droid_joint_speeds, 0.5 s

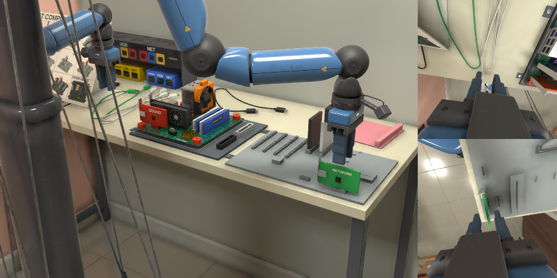R joints 61 12 82 0 -94 -151, 292 -594 925, 0 0 -100, 100 0 0, 32. L joints 2 -14 112 0 -98 -2, 349 224 935, 0 0 -100, 0 -100 0, 26. Torso joints 845. Base. Camera -798 -1001 1489, 74 53 -42, 58 -82 -3

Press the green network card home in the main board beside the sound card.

[0.01, 0.01, -0.06, 0.00, 0.04, -0.01, 0.66, 0.00, 0.00, 0.00, 0.00, 0.00, 0.00, 0.72, 0.000, 0.000, 0.000, 0.000]
